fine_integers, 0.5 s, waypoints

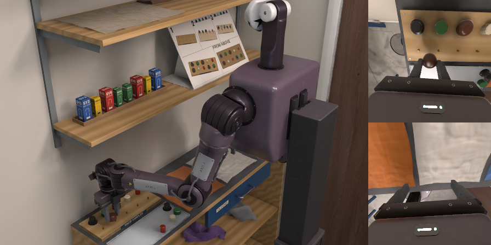R 392 -264 922, 0 0 -100, 0 -100 0, 110. L 508 321 894, 0 -1 -100, -7 -100 1, 36. Base. Camera -575 1154 1966, 58 -68 -45, -76 -64 -1
39222,-26438,92196,-31414,1,28,11000,50771,32080,89392,31317,-1046,-3,3626,0,0,0

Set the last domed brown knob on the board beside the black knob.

39212,-26398,92206,-31411,1,40,11000,52563,35488,87522,31346,-8,-3,0,1,-4,1
